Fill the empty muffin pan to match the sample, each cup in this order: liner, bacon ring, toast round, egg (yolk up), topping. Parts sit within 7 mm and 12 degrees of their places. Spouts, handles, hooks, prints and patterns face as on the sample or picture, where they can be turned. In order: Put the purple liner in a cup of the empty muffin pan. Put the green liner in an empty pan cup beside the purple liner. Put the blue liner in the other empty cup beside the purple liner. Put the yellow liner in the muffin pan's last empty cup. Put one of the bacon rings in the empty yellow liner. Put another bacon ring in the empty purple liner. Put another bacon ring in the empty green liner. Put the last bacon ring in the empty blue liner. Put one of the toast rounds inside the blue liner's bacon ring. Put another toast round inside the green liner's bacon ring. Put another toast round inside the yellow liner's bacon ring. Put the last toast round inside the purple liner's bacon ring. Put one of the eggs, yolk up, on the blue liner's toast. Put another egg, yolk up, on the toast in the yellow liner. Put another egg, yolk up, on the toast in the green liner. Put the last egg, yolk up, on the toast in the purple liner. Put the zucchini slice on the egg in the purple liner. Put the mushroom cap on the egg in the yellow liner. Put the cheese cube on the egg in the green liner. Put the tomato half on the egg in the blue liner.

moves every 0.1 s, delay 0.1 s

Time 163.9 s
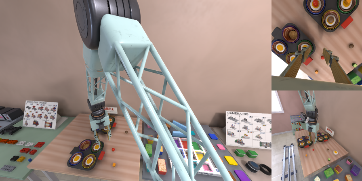C526 R439666371499600500588501548062e485487316

R541505529
R542504529
R542505529
R542505529
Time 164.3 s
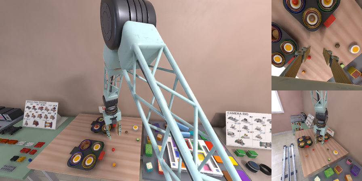C526 R457668383499600499587502548062e495488325

R542505530
R542505529
R541505528
R541505529
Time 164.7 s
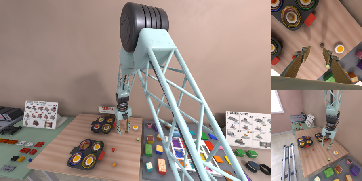C526 R476670396499600499587502548062e506490334

R540504528
R534504524
R527503519
R519502513
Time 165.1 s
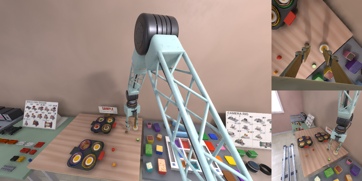C526 R492672408499600499587502548062e516494341

R513501508
R507501504
R503501502
hold
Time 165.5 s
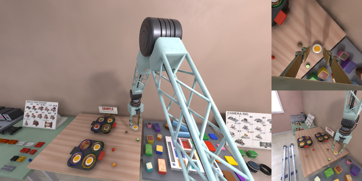C526 R499673412499600499588501548062e520495344

hold
R499505500
R499510500
R500513500
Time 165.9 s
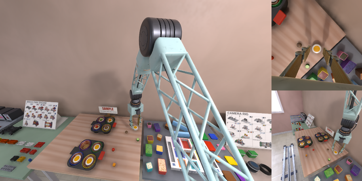C526 R499673413500600500588500548062e520495344

R500512500
R500508500
R500503500
hold
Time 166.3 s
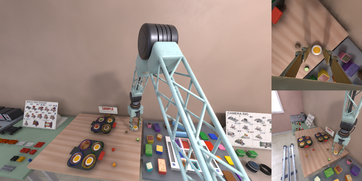C526 R499678413500600500588500548062e519498347

hold
hold
R500500500501500500484
hold
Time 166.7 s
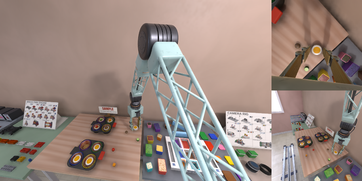C526 R499678413500600500588500548062e519498347

R500500500500500500500
hold
hold
hold
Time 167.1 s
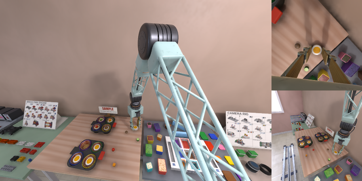C526 R499678413500600500588500548049e519498347

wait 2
R498497499
R495494498
R488490494
R480489490
R471488485
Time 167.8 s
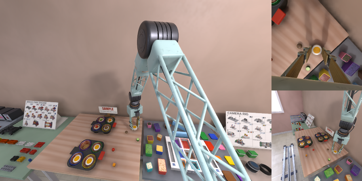C526 R496676411500600501588500548049e518496344

R463488482
R457489480499500500500
R455490478
R453492477
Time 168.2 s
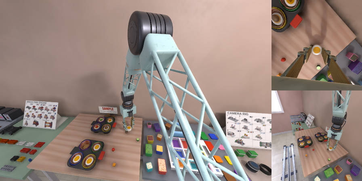C526 R481671404501600501588499548049e508493337

R453492477
R453493478
R453492477
R453492477
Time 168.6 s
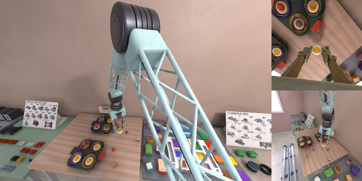C526 R461667394501600501588498548049e497491329

R453492477
R453493477
R453492477
R453492477
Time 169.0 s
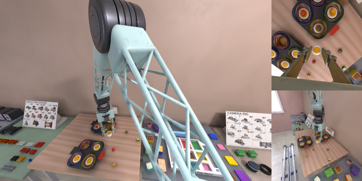C526 R440664384501600501588499548049e486490321

R453493477
R453493478
R454494478
R458497479
